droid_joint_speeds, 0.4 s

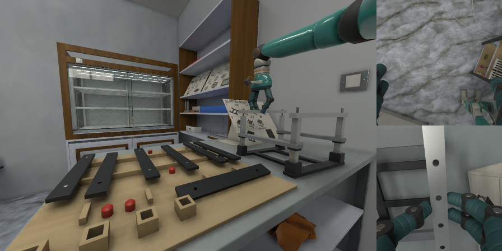R joints 88 110 -72 60 104 -97 -1, 351 -712 197, 0 -4 -100, 90 -44 2, 15, tips 0 -16 145, 12 16 146, -12 16 146. L joints 147 22 105 74 67 94 -155, 510 464 355, 26 0 -97, -1 -100 0, 126, tips 0 75 145, 12 -74 147, -12 -74 147. Torso joints 442. Base. Head -46 6. Camera 169 -66 186, 69 -71 -10, -72 -70 0

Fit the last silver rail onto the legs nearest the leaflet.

[-0.05, 0.02, -0.04, 0.05, 0.06, 0.08, 0.02, 1.00, 0.000, 0.000, 0.000, 0.000, 0.000, 0.000, 0.000, 0.000, 0.000, 0.00, 0.00, 0.00, 0.00, 0.00, 0.00, 0.00, 0.00, 0.000, 0.000, 0.000, 0.000, 0.000, 0.000, 0.000, 0.000, 0.000, 0.000, 0.000, 0.000, 0.000, 0.00, 0.00]
